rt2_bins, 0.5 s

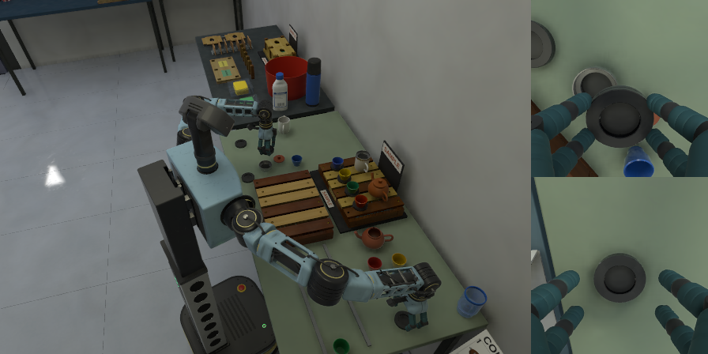R 432 -594 892, 0 0 -100, 31 95 0, 69, tips 19 -43 131, 19 42 131, -19 42 131, -19 -43 131. L 453 326 938, 1 1 -100, 74 67 2, 47, tips 19 31 131, 19 -32 131, -19 -31 131, -19 33 131. Base. Camera -203 -870 2072, 34 63 -70, 86 -51 -4

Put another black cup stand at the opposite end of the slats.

0 128 128 128 128 128 128 97 128 128 128 128 128 128 128 128 128 128 128 128 87 43 127 128 128 128 182 128 128 128 128 128 128 128 128 128 128 128 128 128 128 128
